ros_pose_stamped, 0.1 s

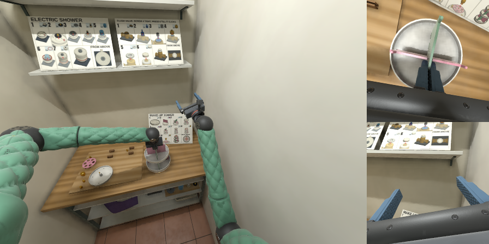R 816 48 1395, 85 48 24, 42 -87 26, 110. L 750 265 1022, 32 10 -94, 31 -95 0, 3. Base. Camera 153 13 1715, 80 6 -59, 8 -100 0
right_pose: {position: {x: 0.8161, y: 0.0476, z: 1.3951}, orientation: {x: -0.569, y: -0.237, z: -0.782, w: 0.093}}
right_gripper: {position: 0.1100}
left_pose: {position: {x: 0.7501, y: 0.2651, z: 1.0221}, orientation: {x: -0.973, y: -0.154, z: -0.170, w: 0.026}}
left_gripper: {position: 0.0033}
base: {forward: 0.0000, left: 0.0000, turn_left: 0.000}

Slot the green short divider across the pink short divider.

right_pose: {position: {x: 0.8160, y: 0.0475, z: 1.3951}, orientation: {x: -0.570, y: -0.237, z: -0.781, w: 0.093}}
left_pose: {position: {x: 0.7502, y: 0.2652, z: 1.0187}, orientation: {x: -0.973, y: -0.154, z: -0.170, w: 0.027}}
left_gripper: {position: 0.0000}
